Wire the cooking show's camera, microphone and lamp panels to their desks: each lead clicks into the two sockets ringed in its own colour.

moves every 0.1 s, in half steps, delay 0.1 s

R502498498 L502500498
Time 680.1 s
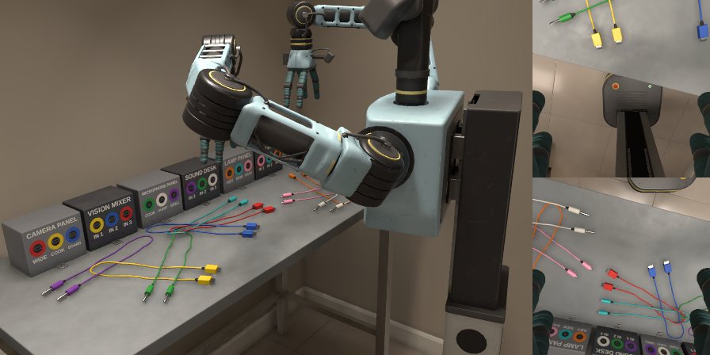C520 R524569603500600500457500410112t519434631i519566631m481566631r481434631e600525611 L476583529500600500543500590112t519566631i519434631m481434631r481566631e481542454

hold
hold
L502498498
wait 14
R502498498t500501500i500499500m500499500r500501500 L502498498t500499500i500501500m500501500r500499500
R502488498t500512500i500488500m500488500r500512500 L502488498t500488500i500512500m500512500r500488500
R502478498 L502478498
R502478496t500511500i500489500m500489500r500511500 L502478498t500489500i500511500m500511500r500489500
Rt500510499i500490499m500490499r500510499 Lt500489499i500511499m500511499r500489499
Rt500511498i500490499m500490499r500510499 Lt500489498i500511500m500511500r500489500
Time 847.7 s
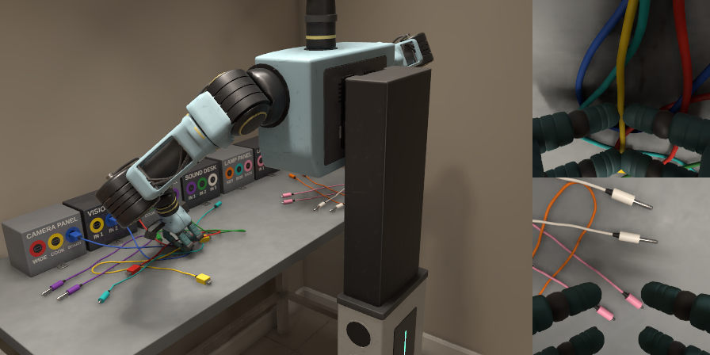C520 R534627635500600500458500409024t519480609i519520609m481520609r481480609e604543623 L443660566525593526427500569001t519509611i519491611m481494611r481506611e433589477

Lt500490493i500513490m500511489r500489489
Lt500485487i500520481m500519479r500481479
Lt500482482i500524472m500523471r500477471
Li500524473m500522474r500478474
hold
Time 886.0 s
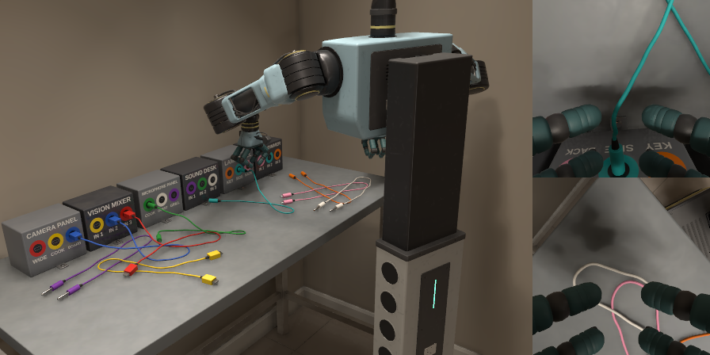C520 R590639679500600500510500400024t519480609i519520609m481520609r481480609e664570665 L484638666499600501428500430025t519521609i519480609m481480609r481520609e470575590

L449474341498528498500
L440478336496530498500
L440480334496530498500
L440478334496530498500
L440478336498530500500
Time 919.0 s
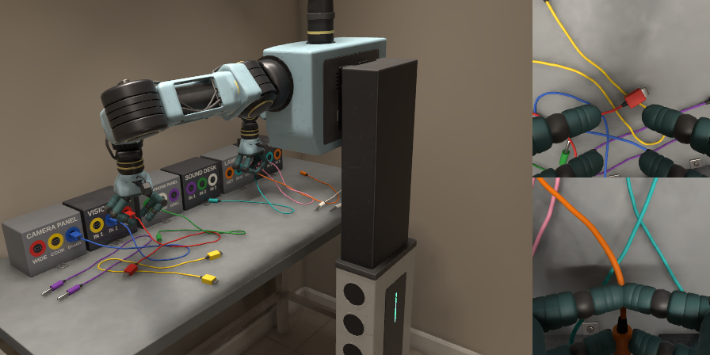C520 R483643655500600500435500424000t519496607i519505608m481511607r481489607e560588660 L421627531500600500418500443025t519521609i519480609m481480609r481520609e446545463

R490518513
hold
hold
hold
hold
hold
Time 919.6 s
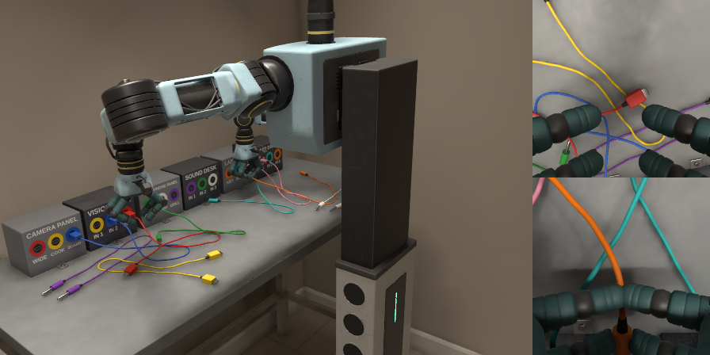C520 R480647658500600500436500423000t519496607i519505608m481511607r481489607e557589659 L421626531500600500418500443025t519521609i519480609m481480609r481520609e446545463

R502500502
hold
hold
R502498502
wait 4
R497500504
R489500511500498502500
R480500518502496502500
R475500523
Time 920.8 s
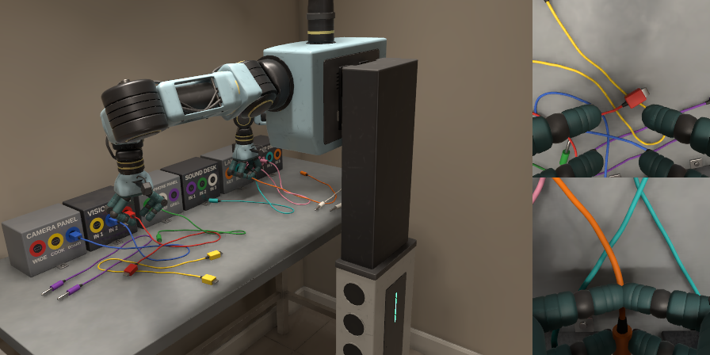C520 R479648659500600500436500423000t519496607i519505608m481511607r481489607e556589659 L421626531500600500418500443025t519521609i519480609m481480609r481520609e446545463

R475500523502496502500
R477500523
R480500518
R482498518
R486498516
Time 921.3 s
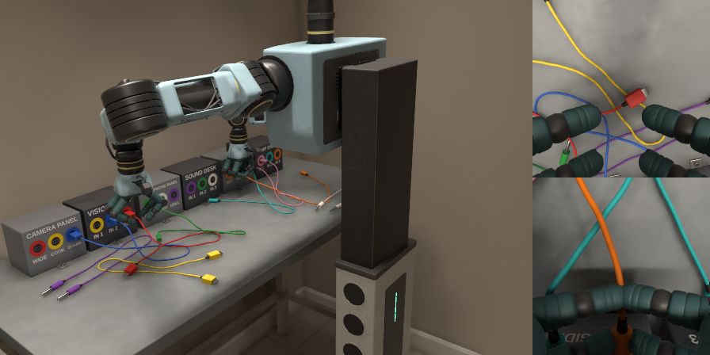C520 R474648664499600501438500422000t519496607i519505608m481511607r481489607e551588658 L421627531500600500418500443025t519521609i519480609m481480609r481520609e446545463

R486498514
hold
hold
hold
hold
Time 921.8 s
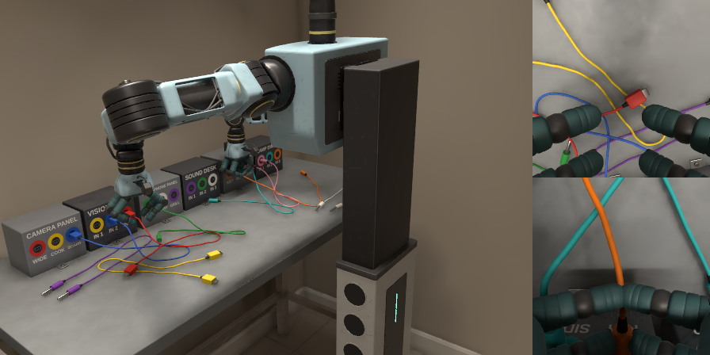C520 R472648665499600501438500422000t519496607i519505608m481511607r481489607e549587658 L421626531500600500418500443025t519521609i519480609m481480609r481520609e446545464

hold
R500498502
R504498500t500513487i500480478m500479480r500521480
Rt500507492i500486485m500484486r500515486
Rt500495499i500501496m500497497r500503497
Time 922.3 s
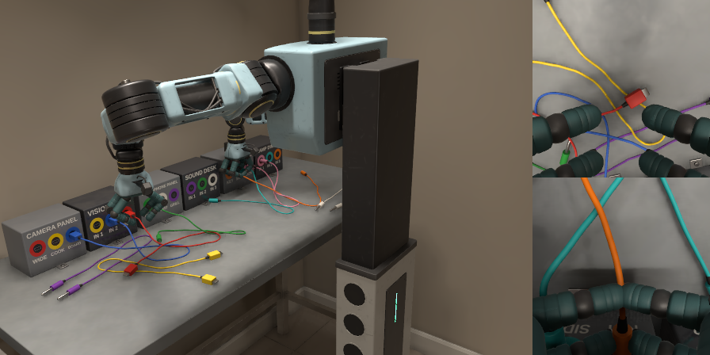C520 R472648665498600501438500422000t519496607i519505608m481511607r481489607e549587658 L421626531500600500418500443025t519521609i519480609m481480609r481520609e446545464

Rt500485502i500513501m500507502r500492502
Rt500484503i500516502m500509502r500490502
Rt500485503i500515503m500509502r500490502
Rt500494501i500507501r500494501
R506494497t500499500m500502500r500498500
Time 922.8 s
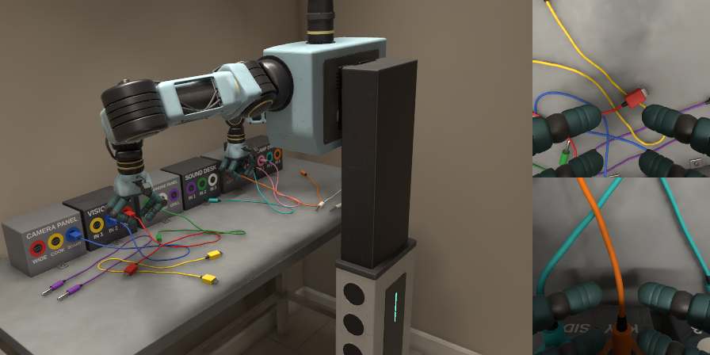C520 R472648665499600501438500422024t519479609i519520609m481520609r481480609e549587658 L421627531500600500418500443025t519521609i519480609m481480609r481520609e446545463

R507484495r500501500
R517470490m500499500r500501500
R528456483498500498500t500501500
R548448484498502498500
R570450494498506498500
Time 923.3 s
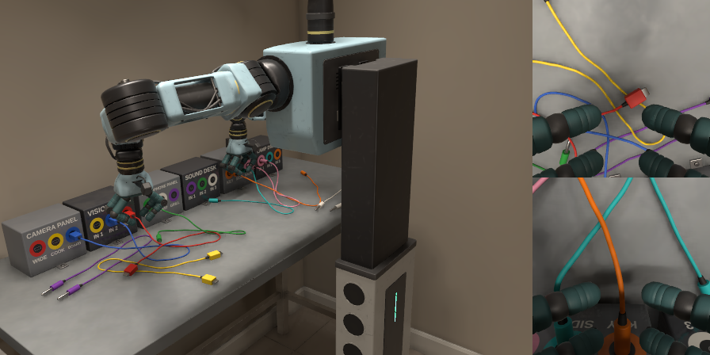C520 R475643663499600501438500422025t519480609i519521609m481520609r481480609e552587659 L421627531500600500418500443025t519521609i519480609m481480609r481520609e446545463

R591462521498510498500
R609476550498516498500
R622490574498518498500e608462525
R627498590498520498500
R630502597498522498500
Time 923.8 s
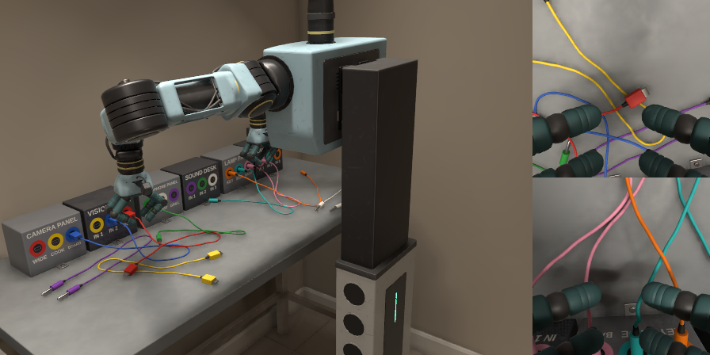C520 R494637670499600500431499428024t519480609i519521609m481520609r481480609e568583664 L421626531500600500418500443025t519521609i519480609m481480609r481520609e446545463

R629504599500522498500
R631504599500522498500
R628504598502522498500
R622502594502522500500
R611502586502520500500
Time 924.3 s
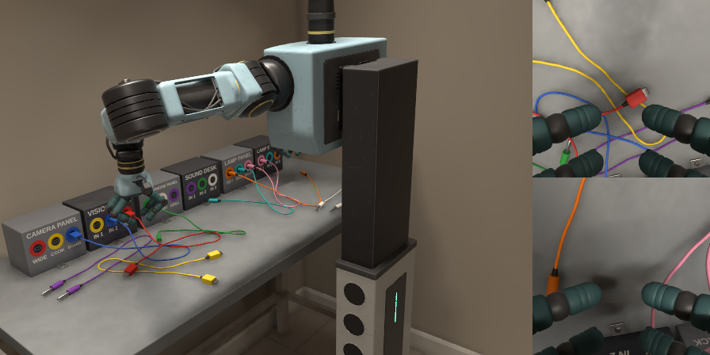C520 R520638691500600500421500439024t519480609i519521609m481520609r481480609e589572665 L421626531500600500418500443025t519521609i519480609m481480609r481520609e446545463

R589500568500516500500
R564500549500512500500
R538500528
hold
hold
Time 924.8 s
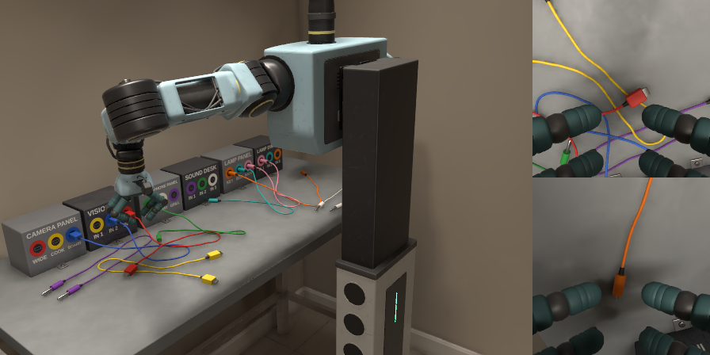C520 R534638702499600499415499447024t519480609i519521609m481520609r481480609e598564664 L421626531500600500418500443025t519521609i519480609m481480609r481520609e446545464

R502498498
hold
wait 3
R500500496
hold
hold
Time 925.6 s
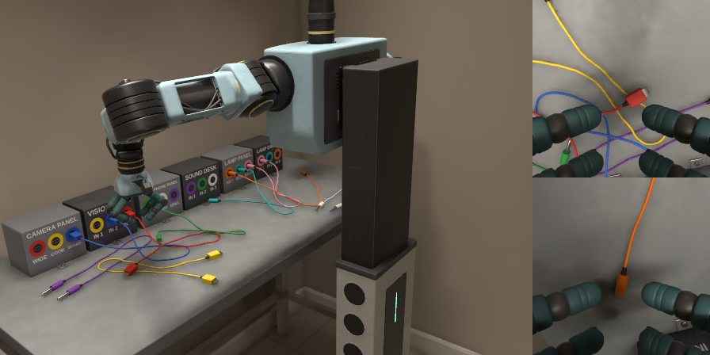C520 R535638702500600500415500447024t519480609i519521609m481520609r481480609e598563664 L421626531500600500418500443025t519521609i519480609m481480609r481520609e446545464

R502498498
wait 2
R500514498500506500500
R498532500500514500500
R496560500500524500500
R494582501502530500500
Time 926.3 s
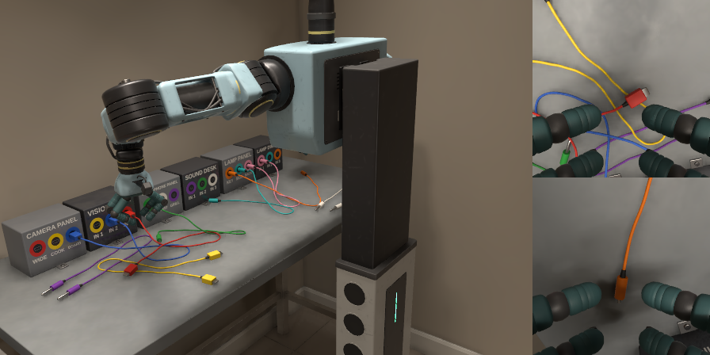C520 R534641702500600499413499451024t519480609i519521609m481520609r481480609e598565664 L421626531500600500418500443025t519521609i519480609m481480609r481520609e446545464

R496594498502524498500
R498594498502516500500
R500582498
R502566498t500505500i500495500m500495500r500505500
R502544498
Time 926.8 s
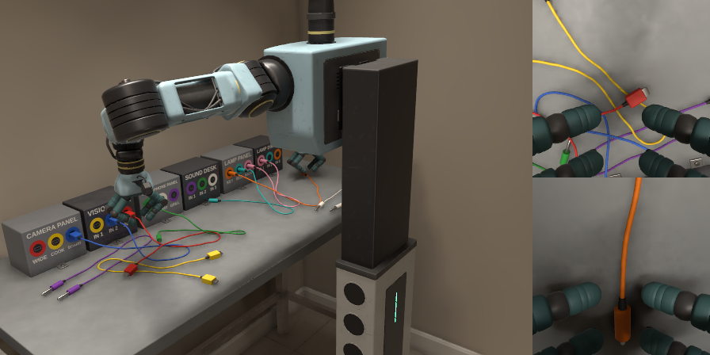C520 R533659703500600500407500462024t519480609i519521609m481520609r481480609e592574663 L421626531500600500418500443025t519521609i519480609m481480609r481520609e446545464

R502526498t500505500m500495500r500505500
R500512500t500505500i500495500m500495500r500505500
Rt500505500i500495500m500495500r500505500
Rt500505500m500495500r500505500
Rt500505500i500495500m500501500r500499500
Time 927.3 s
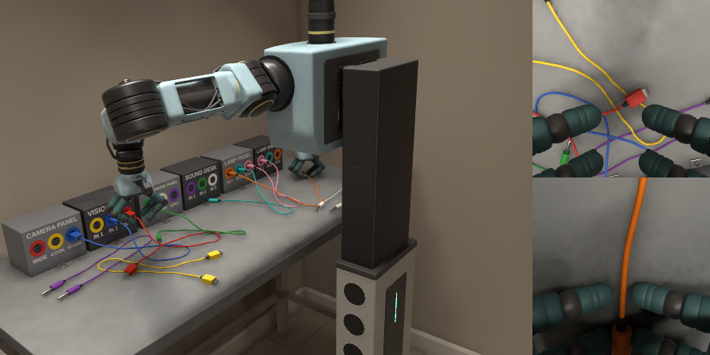C520 R533664703500600500407500463009t519488609i519513609m481513609r481487609e591577662 L421626531500600500418500443025t519521609i519480609m481480609r481520609e446545464

Rt500505500i500495500m500501500r500499500
Rt500505500i500495500
Rt500505500i500495500
Rt500505500i500495500
Rt500503498i500496497m500495497r500505497
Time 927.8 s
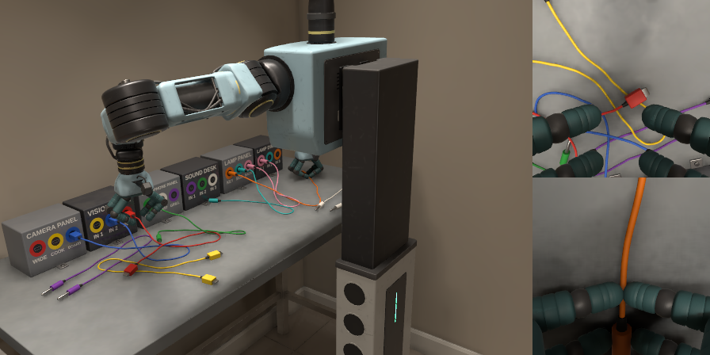C520 R533663703500600500407500463000t519494609i519509609m481514609r481486609e590577662 L421626531500600500418500443025t519521609i519480609m481480609r481520609e446545464

Rt500509492i500486488m500485489r500515489
R502500498t500514485i500478477m500478479r500522479
R502490498t500516483i500477474m500477477r500523477
R502472498t500515485i500479477m500478478r500522478
R502452498i500480479m500479479r500521479
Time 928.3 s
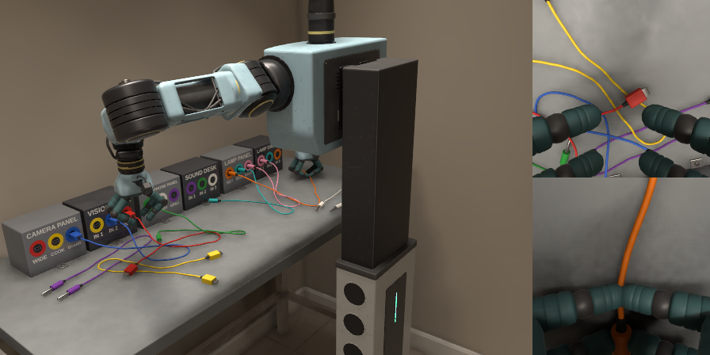C520 R533663703500600500407500463000t519496607i519506607m481511607r481489607e591577662 L421626531500600500418500443025t519521609i519480609m481480609r481520609e446545464

R502428498
R502410500
R500398500500496500500t500514486
R498396500500488500500
R492412499498472500500
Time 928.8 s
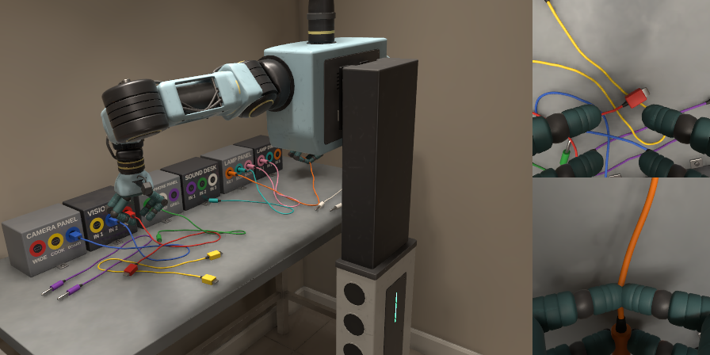C520 R533647703500600501408500462000t519496607i519506607m481511607r481489607e595570664 L421626531500600500418500443025t519521609i519480609m481480609r481520609e446545463

R486440502498450498500
R477474507498436498500
R469506512500432498500
R464530518500444500500
R461544525500464500500
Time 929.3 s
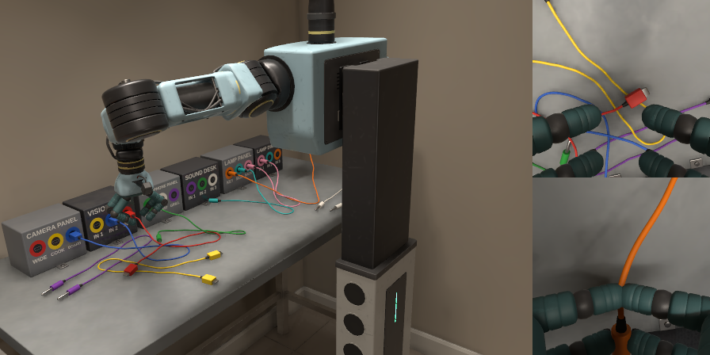C520 R529639704501600500427500432000t519496607i519506607m481511607r481489607e594568665 L421626531500600500418500443025t519521609i519480609m481480609r481520609e446545464

R465546526500480500500
R472538521
R484524514
R493512505
hold
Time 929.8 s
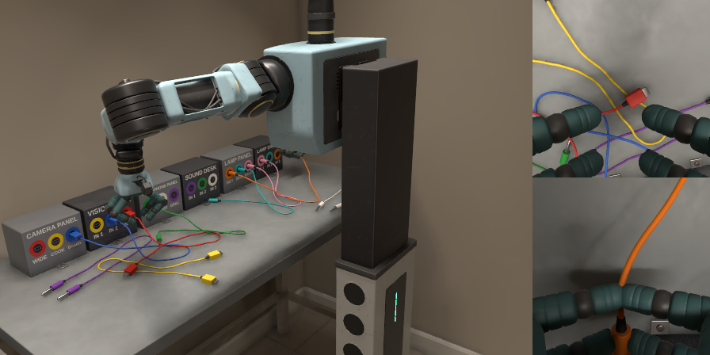C520 R523647709501600499436500423000t519496607i519506607m481511607r481489607e584575665 L421626531500600500418500443025t519521609i519480609m481480609r481520609e446545463

hold
hold
hold
R493502505502500504500
R485502512505500505500
R476502521505500507500
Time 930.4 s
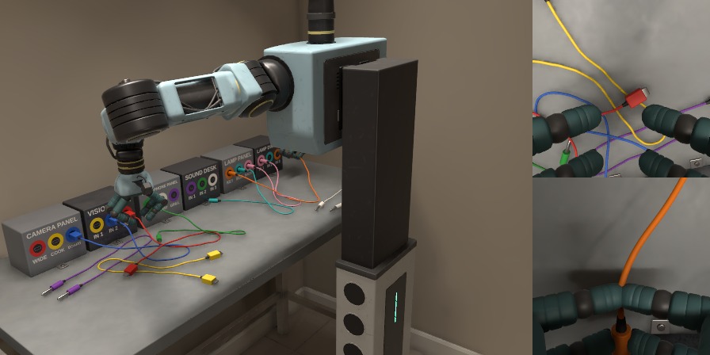C520 R522648709500600500436500423000t519496607i519506607m481511607r481489607e583576665 L421626531500600500418500443025t519521609i519480609m481480609r481520609e446545463

R471502524505500505500
R471502526504500503500
R472500521
R476498519
R480498517
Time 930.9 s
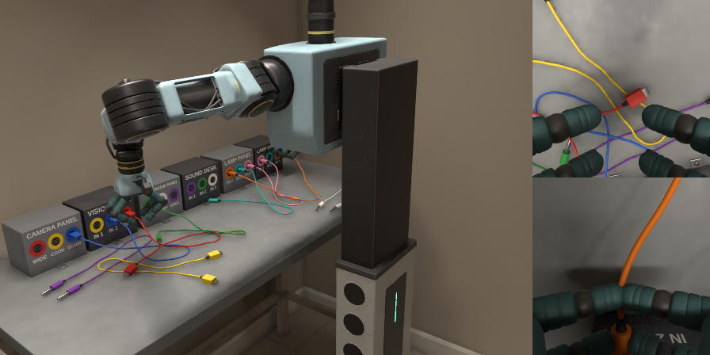C520 R516648714497600503436500423000t519496607i519506607m481511607r481489607e578578666 L421626531500600500418500443025t519521609i519480609m481480609r481520609e446545463

R484498514
R486498514
R487500512
hold
hold
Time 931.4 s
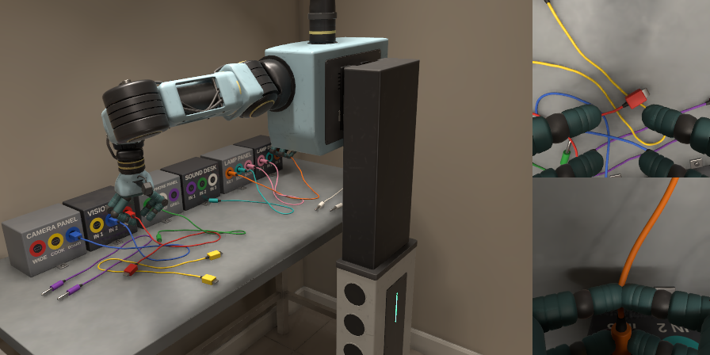C520 R514648716497600503436500423000t519496607i519506607m481511607r481489607e573578666 L421626531500600500418500443025t519521609i519480609m481480609r481520609e446545464

hold
hold
R498498502
R504500498500502502500t500514487
Rt500508492i500487487m500485486r500516486
R502500498500500500500t500495499i500501498m500497497r500503497
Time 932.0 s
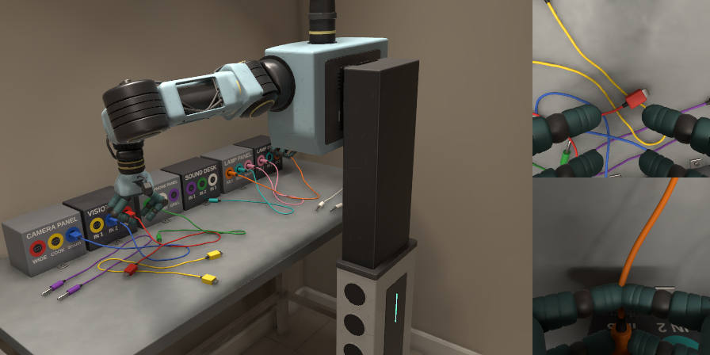C520 R514648716496600504436500423000t519496607i519506607m481511607r481489607e574578666 L421626531500600500418500443025t519521609i519480609m481480609r481520609e446545464

Rt500485502i500513502m500508502r500492502
Rt500484502i500515502m500509502r500491502
R500500500500500500500t500485502i500514503m500510502r500491502
R502498500t500489501i500507501m500506501r500493501
R506492497m500502501r500498501
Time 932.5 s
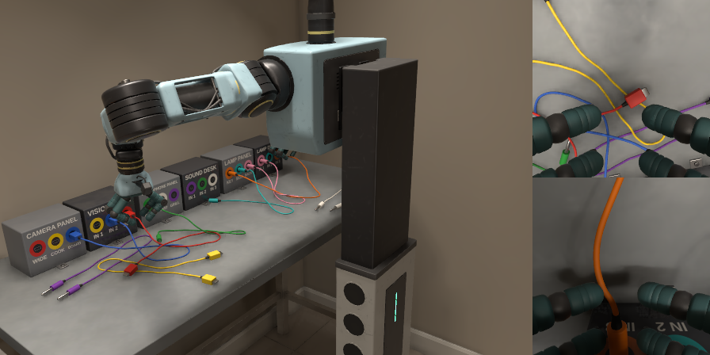C520 R514648716496600504436501423024t519479609i519519609m481520609r481480609e574578666 L421627531500600500418500443025t519521609i519480609m481480609r481520609e446545463

R509484493t500501500
R516468486500500498500t500504500m500499500r500501500
R523454477498500498500e537474506
R519444459496498497500
R509444441493494495500t500495502i500505502m500506501r500495501
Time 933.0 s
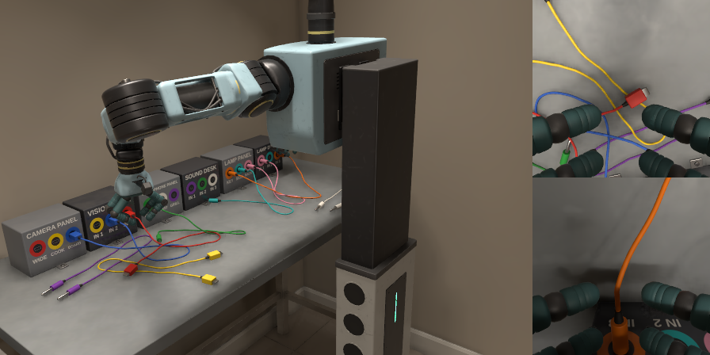C520 R516643714497600504436501423025t519479609i519521609m481520609r481479609e578576666 L421626531500600500418500443025t519521609i519480609m481480609r481520609e446545463

R480450416493488495500t500483511i500518513m500518512r500482512
R450458399496482497500t500476520i500528522m500528522r500472522
R422468386498476498500t500470519i500530519m500530519r500470519
R403474381498474498500
R395476378498474498500t500486504i500514504m500514504r500486504
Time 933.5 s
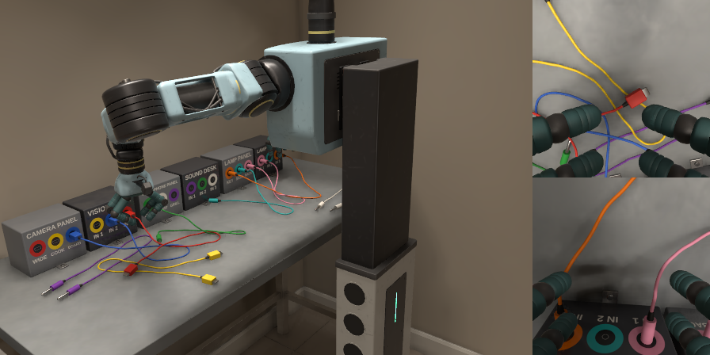C520 R509634696499600501444501417081t519451629i519548629m481548629r481452629e582574667 L421626531500600500418500443025t519521609i519480609m481480609r481520609e446545463

R391476378498474500500r500493501
R393476378500474500500
R393476378500472500500
R393476378500472500500
R393476378498472502500
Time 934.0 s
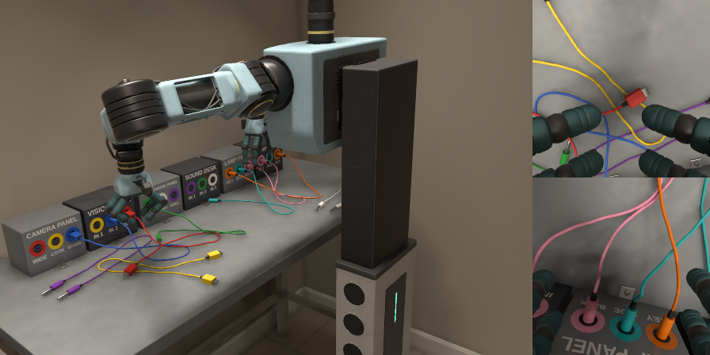C520 R487630671500600501461501408100t519442631i519558631m481558631r481442631e566580665 L421626531500600500418500443025t519521609i519480609m481480609r481520609e446545463

R393478378498474502500
R395478380498474502500
R400478385500474500500
R409480394500476500500
R430482416500482502500
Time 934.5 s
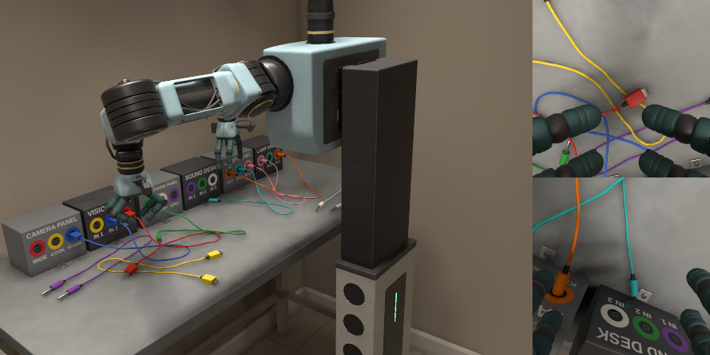C520 R465625647500600501478501402100t519442631i519558631m481558631r481442631e543582659 L421626531500600500418500443025t519521609i519480609m481480609r481520609e446545463

R450488439500488502500
R474492467
hold
hold
hold
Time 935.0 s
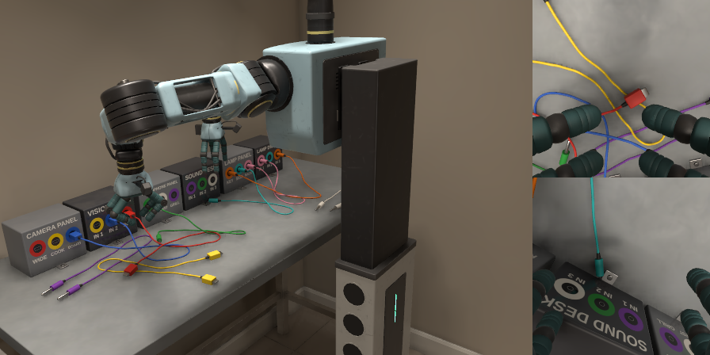C520 R457624637500600501485501401100t519442631i519558631m481558631r481442631e531581652 L421626531500600500418500443025t519521609i519480609m481480609r481520609e446545463

hold
hold
hold
R504500502
hold
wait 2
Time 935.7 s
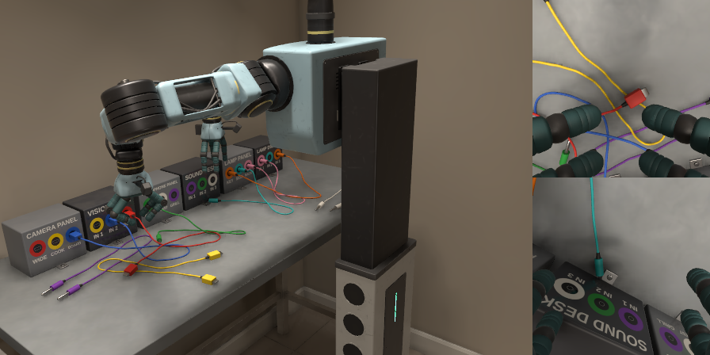C520 R457624637500600501485501401100t519442631i519558631m481558631r481442631e531581652 L421626531500600500418500443025t519521609i519480609m481480609r481520609e446545463

R504514502498498500500
R504530500498496500500
R506556499
R506576499
R504590500500498500500
R504594500
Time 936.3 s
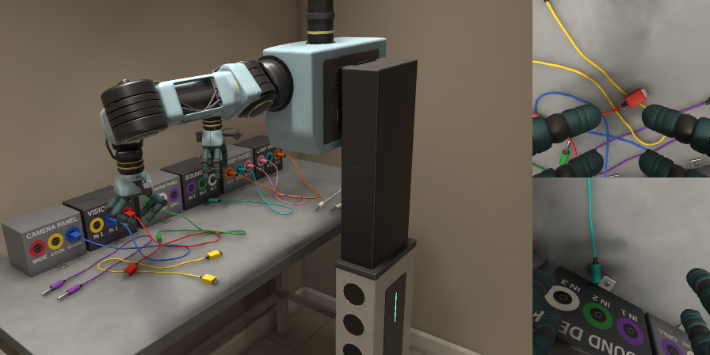C520 R457631637500600500487500401100t519442631i519558631m481558631r481442631e532583652 L421626531500600500418500443025t519521609i519480609m481480609r481520609e446545463

R502596500
R504594500
R504586500
R504572500
R504552500
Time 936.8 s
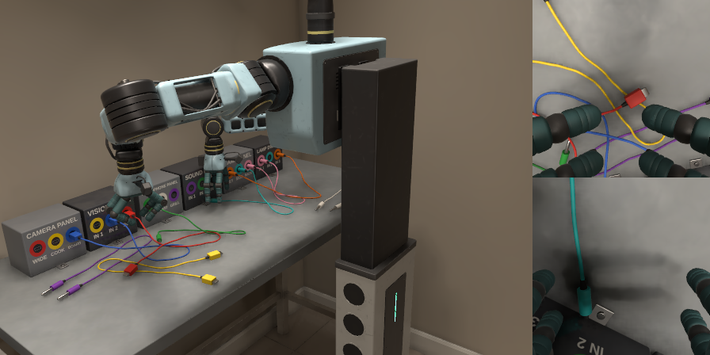C520 R457650637501600500488500401100t519442631i519558631m481558631r481442631e533589647 L421627531500600500418500443025t519521609i519480609m481480609r481520609e446545463

R502532500
R501516492
R500506482
R498502468
R497498458
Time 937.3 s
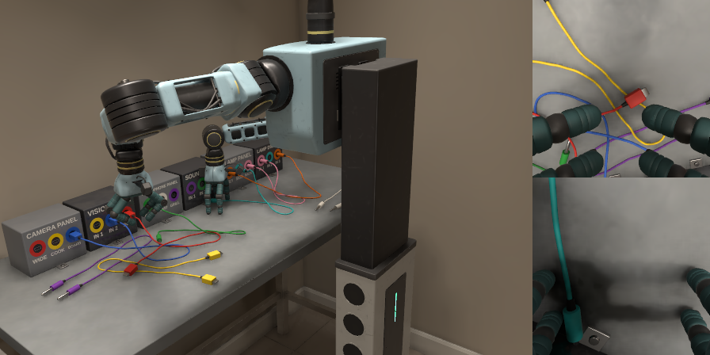C520 R457658636500600500488500401100t519442631i519558631m481558631r481442631e532591645 L421627531500600500418500443025t519521609i519480609m481480609r481520609e446545463

R496498450
R496498446
R495500444
R496500448
R497498454
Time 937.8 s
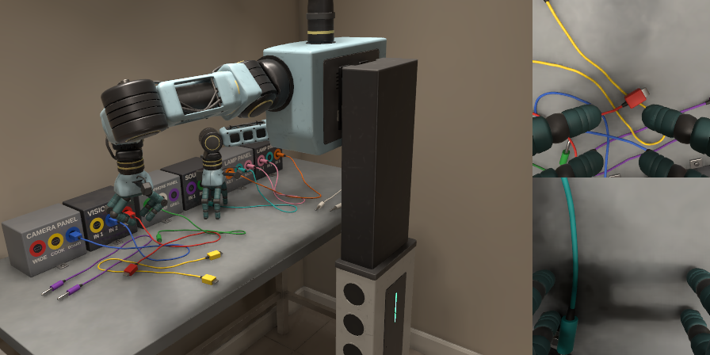C520 R456658627500600500487500401100t519442631i519558631m481558631r481441631e530592641 L421627531500600500418500443025t519521609i519480609m481480609r481520609e446545463

R500494466
R501480478
R503466490e495490511
R502452498
R502448502t500506500i500495500m500495500r500507500
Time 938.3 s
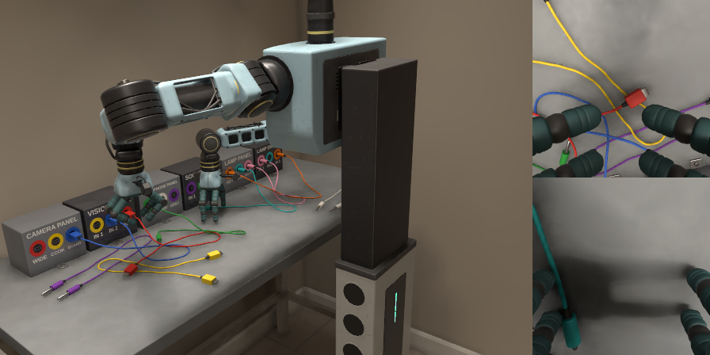C520 R455656620500600500488500401100t519442631i519558631m481558631r481442631e529592639 L421627531500600500418500443025t519521609i519480609m481480609r481520609e446545463

R503454506t500512500i500489500m500489500r500513500
R504462514t500512500i500489500m500489500
R505462528t500512496i500489499m500489499r500512495
R506454537t500512488i500489491m500489491r500513488
R507448545t500517483i500488487m500488487r500517483
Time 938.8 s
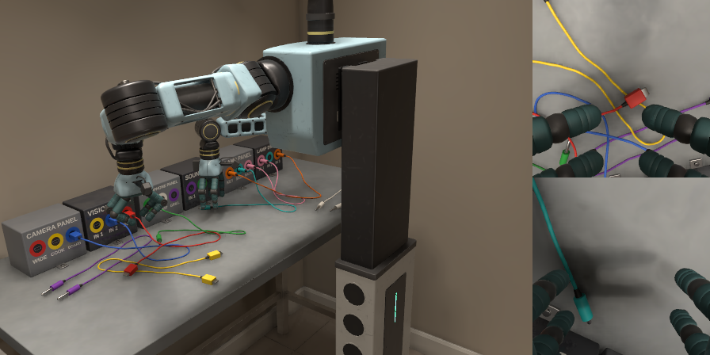C520 R455647622500600500488500401077t519454631i519548631m481547631r481454630e529590643 L421627531500600500418500443025t519521609i519480609m481480609r481520609e446545463

R508446547t500514484i500484482m500484482r500515484
R507452539t500510489i500487486m500487486r500511488
R508464529t500508493i500490489m500490489r500508492
R504478516t500508496i500491493m500491493r500508495
R505490509t500503498i500492496m500492496r500502498
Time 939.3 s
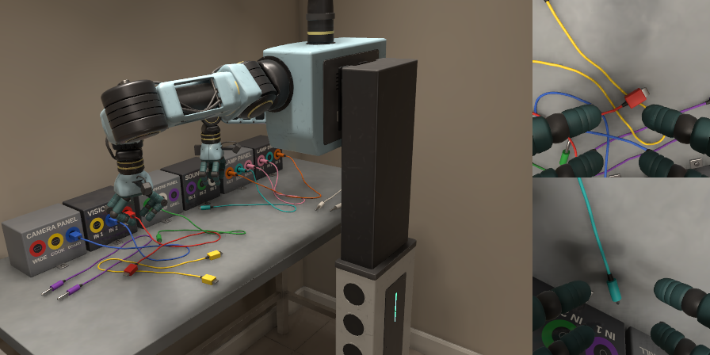C520 R456637630500600500488500401038t519474611i519528613m481528613r481473611e531586648 L421626531500600500418500443025t519521609i519480609m481480609r481520609e446545463

R504496503t500503499i500498498m500498498r500503499
Ri500496499m500496499r500503500
Rt500503499i500497498m500497498r500504498
Rt500500501i500499499m500499499r500501499
R502504502499494512500t500503498i500495497m500495497r500505497
R499514508502482532500t500500501i500500501m500500501r500500501
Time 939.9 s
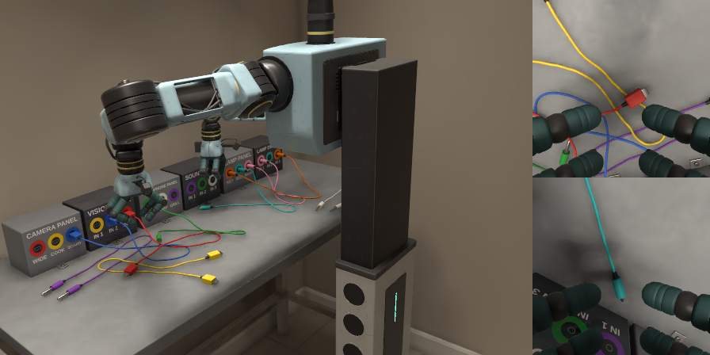C520 R456636631500600500488500401024t519480609i519521608m481520608r481480608e531586649 L421627531500600500418500443025t519521609i519480609m481480609r481520609e446545463

R498530514502470554500
R498546518501460572500t500499501
R500564516498462569500
R501582510498472551500
R502592504
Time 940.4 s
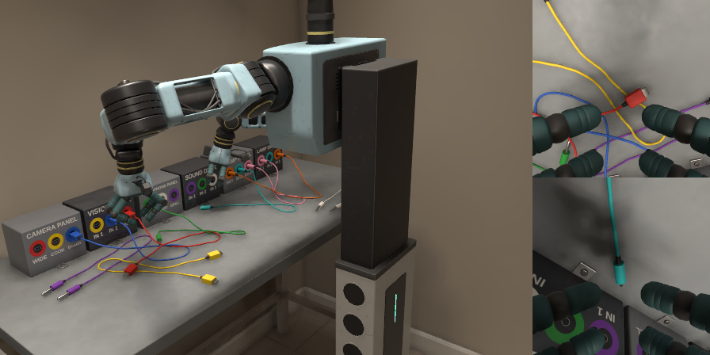C520 R454642633467594497507499400024t519480609i519520609m481520609r481480609e547591654 L421626531500600500418500443025t519521609i519480609m481480609r481520609e446545463

R502594502499494512500
R502580500t500505500i500495500m500495500r500505500
R502556500
R504534500t500505500i500495500m500495500r500505500
Rt500505500i500495500m500495500r500505500
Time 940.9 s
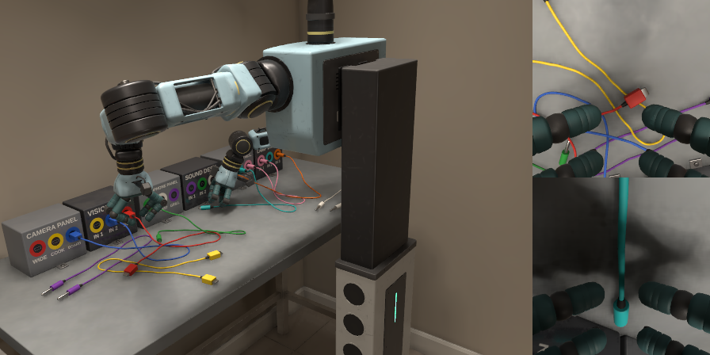C520 R454659634457590494513500401018t519483609i519518609m481517609r481483609e552596651 L421627531500600500418500443025t519521609i519480609m481480609r481520609e446545463

Rt500505500i500495500m500495500r500505500
Rt500505500i500495500m500495500r500505500
Rt500505500i500495500m500495500r500505500
Rt500504501i500495501m500495500r500505500
Rt500504501i500496501m500495500r500505500
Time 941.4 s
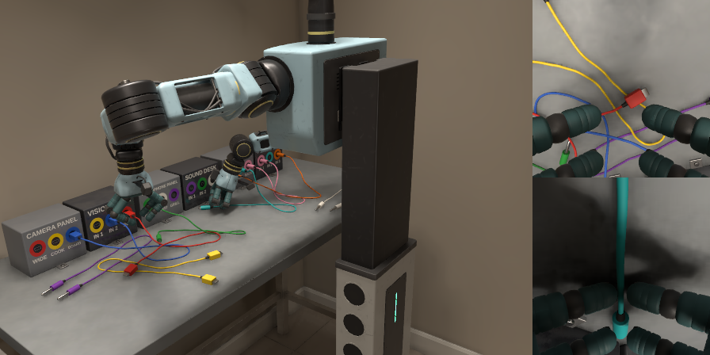C520 R454661634456590494513500401004t519491608i519511608m481511609r481489609e552596651 L421627531500600500418500443025t519521609i519480609m481480609r481520609e446545463

Rt500504501i500496501m500495500r500505500
Rt500501500i500499500m500495500r500505500
Rm500495500r500505500
Rt500500499i500500499m500494499r500506499
Rt500504497i500495496m500494495r500506495
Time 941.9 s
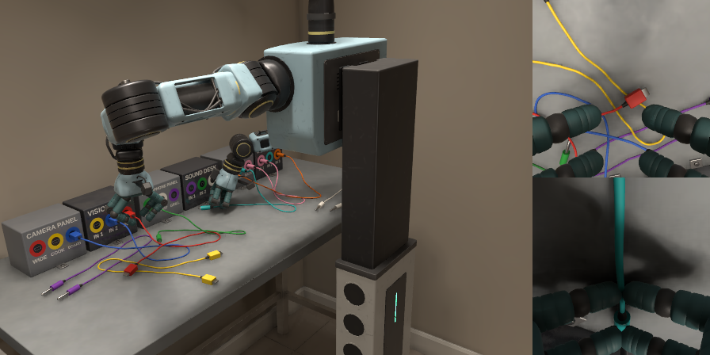C520 R454661634456590494513500401000t519493610i519509609m481506611r481494611e552596651 L421626531500600500418500443025t519521609i519480609m481480609r481520609e446545463

Rt500510492i500486488m500485485r500515485
R506496499t500515486i500479479m500479474r500521474
R514490496t500516485i500477476m500477472r500523472
R535488492t500513488i500480481m500479476r500521476
R559490487t500510491i500484486m500482481r500518481
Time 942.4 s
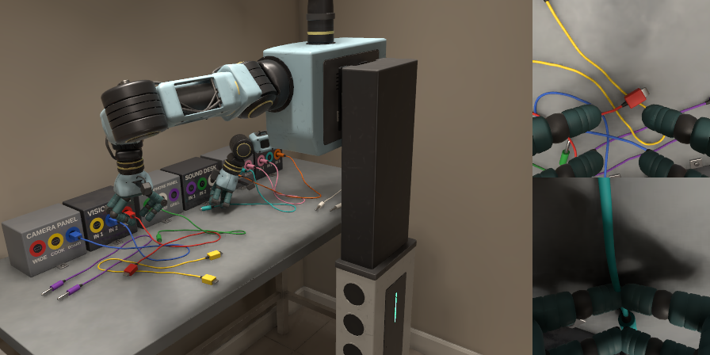C520 R454661634456590494513500401000t519495607i519506606m481505609r481496609e553596651 L421627531500600500418500443025t519521609i519480609m481480609r481520609e446545463

R579496485t500508494i500488490m500485486r500515486
R588498481t500506495i500490492m500487488r500513488
R592500481t500508494i500487490m500485486r500515486
R592500479t500510492i500485487m500483483r500517483
R590500479t500511491i500483485m500481480r500519480
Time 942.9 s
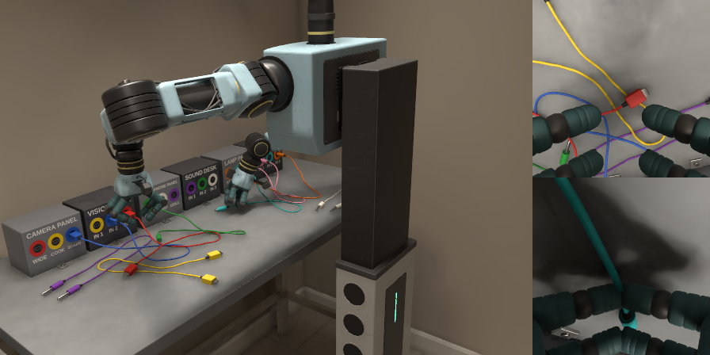C520 R469660631456590494513500401000t519495607i519505607m481505609r481495609e565595654 L421626531500600500418500443025t519521609i519480609m481480609r481520609e446545463

R588500481t500511490i500483484m500480479r500520479
R580500482t500506494i500489490m500487486r500513486
R569500486t500494500i500503499m500502496r500498496
R545500489t500486502i500513502m500514500r500486500
Rt500485503i500516503m500515501r500485501
